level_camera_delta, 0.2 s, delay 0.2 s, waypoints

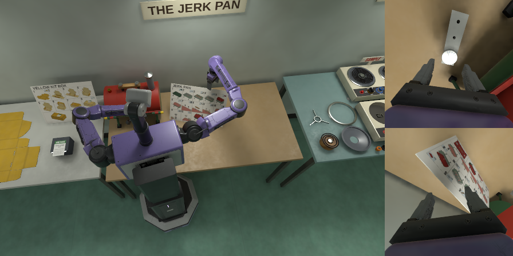R 141 1269 1048, 0 100 0, -63 0 -77, 74. L -361 1473 837, 0 100 -1, -47 1 88, 68. Base. Camera 1591, 0 88 48, 100 0 0

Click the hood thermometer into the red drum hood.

R500500500500500500500 L500508501501500500500 B500500501
